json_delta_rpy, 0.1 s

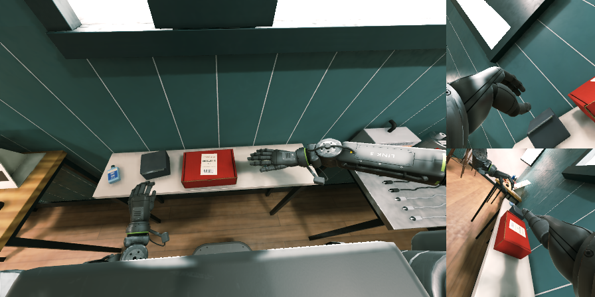R 386 -194 988, 8 30 -95, 24 92 31, 24, tips 46 87 63, 22 118 85, 3 129 86, -14 121 82, -33 103 71. L 345 237 972, 87 2 -50, -50 -1 -87, 24, tips 13 -21 104, 17 -58 105, 3 -57 105, -10 -58 102, -23 -60 92. Base. Head -4 53. Camera 125 -5 1491, 60 -4 -80, -6 -100 0

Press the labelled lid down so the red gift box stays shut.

{"done": true}
